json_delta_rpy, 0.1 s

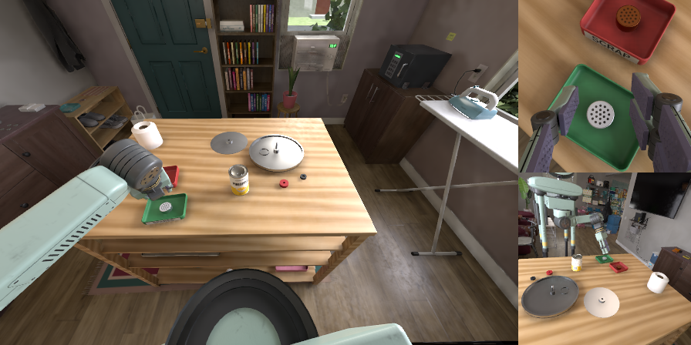R 618 229 95, 47 27 -84, 50 -87 0, 49. Base. Camera 234 -15 521, 67 -13 -73, -19 -98 0

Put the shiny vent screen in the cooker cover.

{"arm": {"position": {"x": -2.2, "y": -0.6, "z": -5.1}}}
